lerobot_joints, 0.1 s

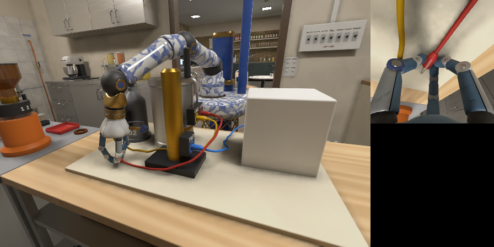R joints 0 68 -22 51 16 57 -17, 699 -136 813, 9 -13 -99, 100 2 8, 11, tips 0 -20 148, 7 8 144, -6 8 144. Torso joints 519. Base. Camera 1049 306 1114, -84 -42 -34, -43 90 -4
{"j1.pos": 0.3, "j2.pos": 68.4, "j3.pos": -22.1, "j4.pos": 51.0, "j5.pos": 16.3, "j6.pos": 57.0, "j7.pos": -16.6, "grip.pos": 8, "thumb_x.pos": 0.0, "thumb_y.pos": -20.0, "thumb_z.pos": 147.6, "index_x.pos": 7.1, "index_y.pos": 8.2, "index_z.pos": 144.4, "middle_x.pos": -5.9, "middle_y.pos": 7.8, "middle_z.pos": 144.4, "t1.pos": 518.9, "forward.pos": 0.0, "left.pos": 0.0, "turn_left.pos": 0.0}

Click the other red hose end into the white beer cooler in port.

{"j1.pos": 0.2, "j2.pos": 68.0, "j3.pos": -22.1, "j4.pos": 51.9, "j5.pos": 16.4, "j6.pos": 56.0, "j7.pos": -16.8, "grip.pos": 0, "thumb_x.pos": 0.0, "thumb_y.pos": -4.3, "thumb_z.pos": 140.8, "index_x.pos": -1.1, "index_y.pos": -0.3, "index_z.pos": 138.5, "middle_x.pos": 2.1, "middle_y.pos": -1.0, "middle_z.pos": 138.1, "t1.pos": 518.5, "forward.pos": 0.0, "left.pos": 0.0, "turn_left.pos": 0.0}
